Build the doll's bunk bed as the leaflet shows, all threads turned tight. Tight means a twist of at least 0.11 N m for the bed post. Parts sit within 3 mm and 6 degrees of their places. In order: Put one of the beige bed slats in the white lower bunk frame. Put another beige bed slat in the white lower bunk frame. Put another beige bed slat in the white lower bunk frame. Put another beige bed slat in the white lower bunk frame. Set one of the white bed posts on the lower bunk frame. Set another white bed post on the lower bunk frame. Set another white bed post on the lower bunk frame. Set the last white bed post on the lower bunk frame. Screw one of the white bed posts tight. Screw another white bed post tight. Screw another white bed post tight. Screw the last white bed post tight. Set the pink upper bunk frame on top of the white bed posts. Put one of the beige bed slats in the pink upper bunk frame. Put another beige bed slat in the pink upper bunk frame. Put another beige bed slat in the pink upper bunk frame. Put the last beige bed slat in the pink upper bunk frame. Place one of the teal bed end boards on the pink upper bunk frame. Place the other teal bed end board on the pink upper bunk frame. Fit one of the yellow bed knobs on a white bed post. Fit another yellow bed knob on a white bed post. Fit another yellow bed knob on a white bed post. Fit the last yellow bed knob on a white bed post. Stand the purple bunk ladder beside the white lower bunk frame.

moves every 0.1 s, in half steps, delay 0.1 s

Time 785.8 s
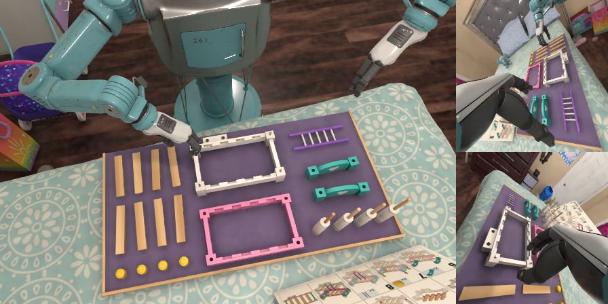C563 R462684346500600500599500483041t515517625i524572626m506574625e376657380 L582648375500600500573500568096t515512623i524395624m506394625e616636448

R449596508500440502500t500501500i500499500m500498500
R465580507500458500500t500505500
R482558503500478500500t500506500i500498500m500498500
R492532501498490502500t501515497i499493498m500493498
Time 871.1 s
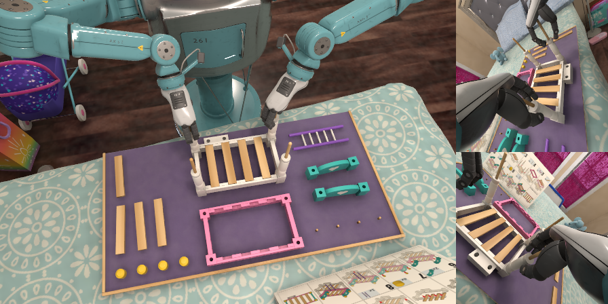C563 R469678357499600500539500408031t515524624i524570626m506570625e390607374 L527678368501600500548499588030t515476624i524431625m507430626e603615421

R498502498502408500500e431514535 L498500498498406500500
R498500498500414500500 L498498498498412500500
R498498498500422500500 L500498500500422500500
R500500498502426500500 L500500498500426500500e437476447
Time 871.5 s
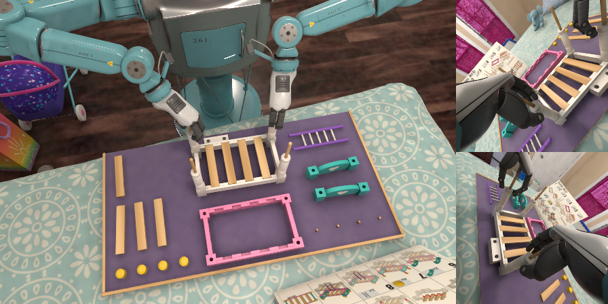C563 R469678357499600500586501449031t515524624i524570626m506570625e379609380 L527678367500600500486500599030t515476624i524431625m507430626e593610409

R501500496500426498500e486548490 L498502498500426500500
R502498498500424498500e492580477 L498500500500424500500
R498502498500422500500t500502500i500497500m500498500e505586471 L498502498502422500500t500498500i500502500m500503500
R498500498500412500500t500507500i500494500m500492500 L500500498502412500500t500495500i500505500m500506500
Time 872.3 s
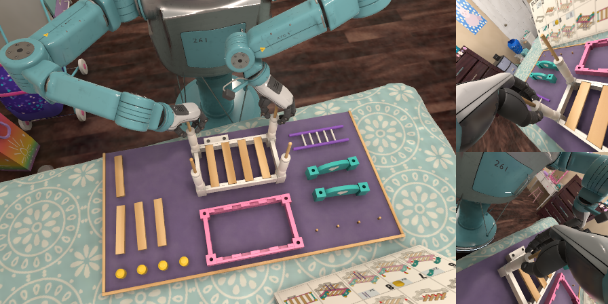C563 R469678357500600500571500570019t516530624i524564626m506565626e391629367 L527678367500600500401500511020t515471624i524436626m507436626e562602394

Rt500506499i499497499m500496499 Lt501500500i500501500m499502499
R498500500498530502500t500508498i499495499m500495499 L498500502500532500500t501497499i499502499m499506499
R498500500498582502500t500506498i499497499m500497499 L500500502500582500500t501494498i499504498m499507498e532484520
R498500500498606500500t501507498i499495499m500496499 L500500502500604500500i499505498
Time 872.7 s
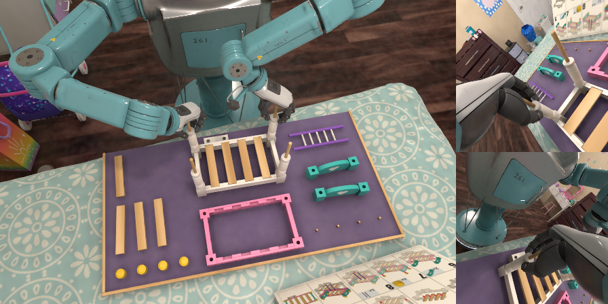C563 R469678357499600500580501560018t515531624i524563625m506563625e388629369 L527678367500600500403500525018t516470624i524436625m506437625e564601395

R498500500500608498500t502508498e428472548 L500500502500608500500t499492498
R500498500500600498500t502510498m500495499e449456542 L500498500500600500500t499491498i499505499e574508535
R500498502500590498500i499494498m500495498 L500498502500588500500
R500500502500582498500 L500500502500580500500
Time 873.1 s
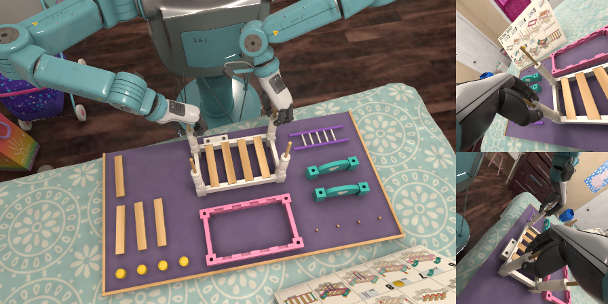C563 R469678357499600500600501491017t515531624i524563625m506563625e377621377 L527678367500600500445500584017t516470624i524437625m506438625e579602402

R500500502500578500500 L500500500500578500500t499491497
R500500502500578500500t502510497i499495499e506486499 L502500500500576502500e573522553
R500500502500578500500 L502500500500578502500
R500500502500584498500 L502500502500584500500e564524561
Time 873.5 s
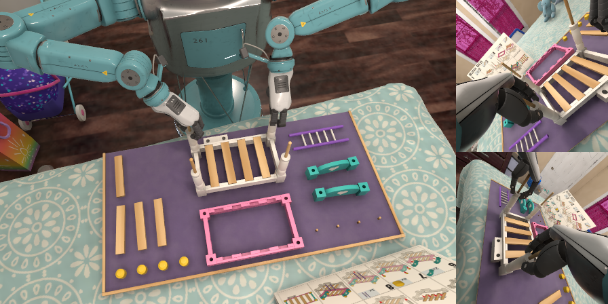C563 R469678357499600500579501438017t515531624i524563626m506563625e378618378 L527678367500600500500500600017t516470624i524437625m506438625e594607413

R502500502500590498500 L502500502500588500500
R502500502500588500500 L502500502500586500500
R502500500500582500500 L502500500502580500500
R502500500500576500500e582476470 L502500498502574500500
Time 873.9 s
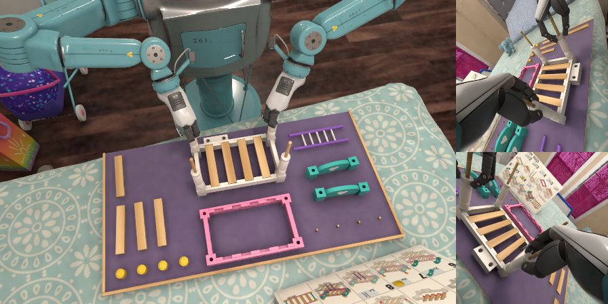C563 R469678357501600500527500404017t515531624i524563626m506563625e391614371 L527678367501600500559500581017t516469624i524437625m506438625e603611422

R502500500500574502500 L502500498500572502500t498492498m501504499e514538501
R502500500500576502500 L502500498500574502500e514566487
R502500500500578502500 L502500498500578500500e508576476
R502500500502584502500e586484490 L502500500500586500500
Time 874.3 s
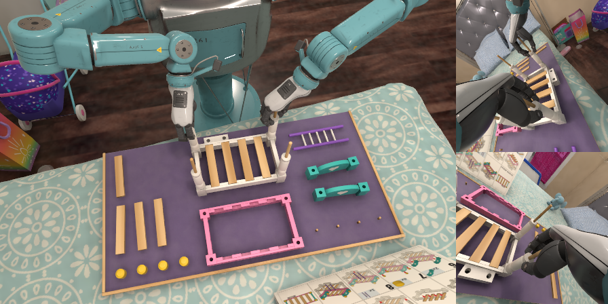C563 R470678357501600500473500404017t515531624i524563626m506563625e408610366 L527678367500600500592500539017t515470624i524437625m507438625e605623420

R502500500502596502500e592466503 L502500500500598500500
R500502500500606502500e595446519 L500502498500606500500
R500500500500612502500e586452523 L500502498500610500500
R500498500500588502500t501505499i500498500m500498500 L498500498498588500500t500496499i500502499m500502499
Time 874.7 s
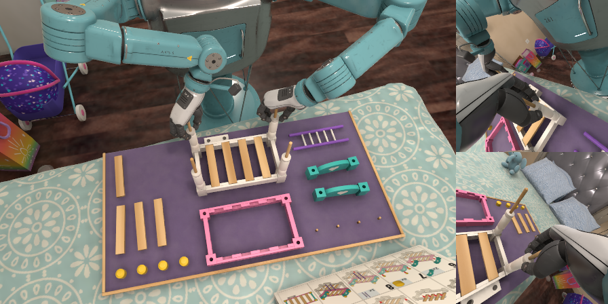C563 R470678357501600500414500448017t514530624i524562625m506562625e426601369 L528678367500600500594501465017t514469624i524437625m507437625e597629407

R500500500502544502500t500501500i500501500m500501500 L498500498500544500500t501500500i500501500m500501500
R500500502502488500500t500499500i500501500 L500500500500486498500t500501500i500499500m500499500
R500500502500434500500t500498500i500502500m500502500e471482508 L502500500500432498500t499502500i500498500m500498500
R500500502500400500500t500498500i500502500m500502500 L502500502500400498500t499502500i500497500m500497500
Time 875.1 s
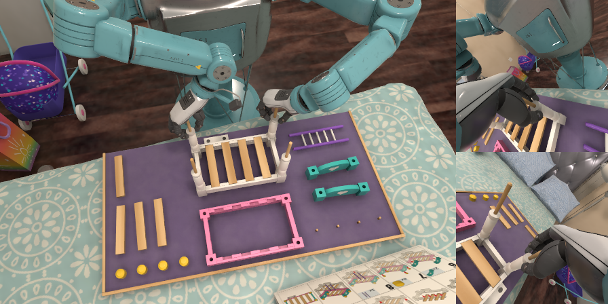C563 R470678357500600500416500446021t514529624i524564626m506564625e426600369 L527678367500600500595500468020t514471624i524436625m507436626e597629407

R500500502500388500500t500497500i500503500m500503500 L500500502500388500500t500503500i500497500m500497500
R498498502500396500500t500496500i500505500m500505500e418494509 L498498500498394500500t500504500i500495500m500494500e537464564
R498498502500408500500t501496500 L498498502498408502500t501503500
R498500500500418500500 L498498502498416502500t501502500i500498500m500497500e510460533
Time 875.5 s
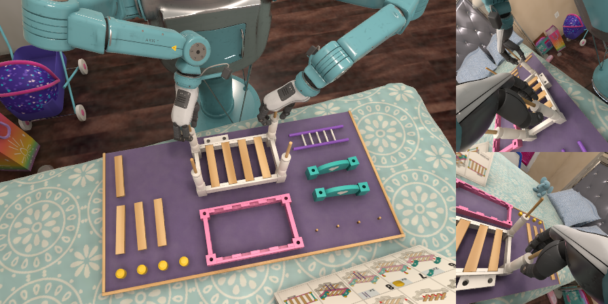C563 R470678357500600500477500403029t514525624i524569626m506569625e410599371 L528678367501600500591499542029t514475624i524431625m507430626e605623420

R498502498500422500500 L498500502500420500500
R498500498500422500500e414516520 L498500502500420500500m500501500e490462502
R498500500500420500500 L498500502500420502500
R500500500500416500500 L498498500498416502500t500501500
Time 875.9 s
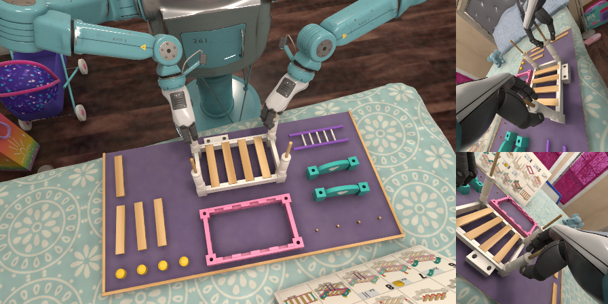C563 R469678357500600500535500406031t515524624i524570626m506570625e392603375 L527678368500600501552499585030t515476624i524430625m507430626e604616421

R498502500502410500500e424530529 L498500498498410500500e457474453
R498500498502414500500 L497500496500410500500
R498498498500422500500 L498498498500420500500
R500500498500428500500e483508509 L500500500500426500500e439476446
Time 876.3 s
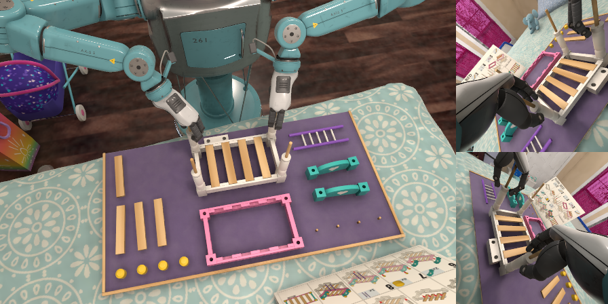C563 R469678357499600500583501444031t515524624i524570626m506570625e380608380 L527678367500600500492500600031t515476624i524430625m507430626e594611410

R501500496500430500500e480544493 L500500500500428500500
R499500496500426498500e482580481 L498500498500426500500
R498502498500424500500e491588475 L496500499500424500500
R500500498500418500500t500506500i500493500m500495500 L498502500502418500500t500496500i500505500m500506500
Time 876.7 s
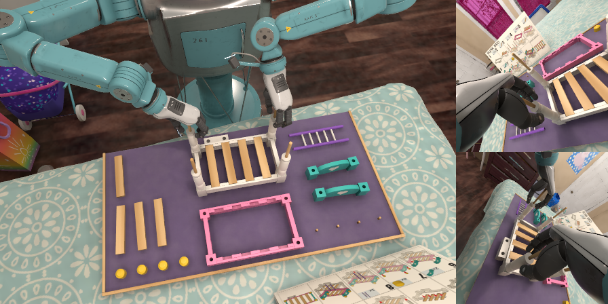C563 R469678357500600500600500494031t515524624i524570626m506570625e377621377 L527678367499600500441500581031t515476624i524430625m507430626e580607400

R500500500500404500500 L500500500502408500500t500490500e422488462
R500500500500394500500i500493499m500495500 L500502498502398498500i500505500m500506499e412464474
R502502500500390500500t500505500i500498499m500495500 L500500498500392498500t500496500i500505500m500501499e417468481
R502500500500406500500t500504500m500499500 L500498498498406500500t500501500i500503500m500501499
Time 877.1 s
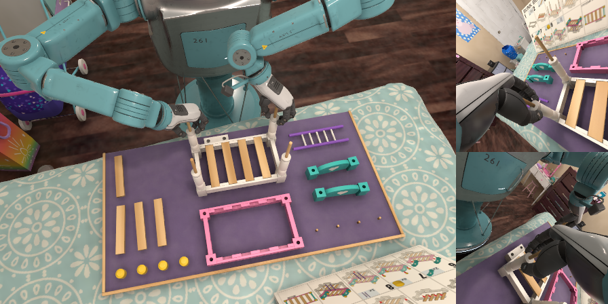C563 R469678357500600500577500564020t515530624i524564626m506565626e389628368 L527678367500600500402500520019t514470624i524436626m507435626e564603394

R502500500500448500500t500499500m500499500 L500500498500448500500t501497499i499502499m499503499
R500500500500500500500t500503499i499497500m500498499 L500500500500500500500t502493498i499502499m499506499
R498500500498558502500t500507497i499495499m500496498 L498500502500558500500t502491498
R498500500498596502500t500507498i499496499 L500500502500596500500t501493498
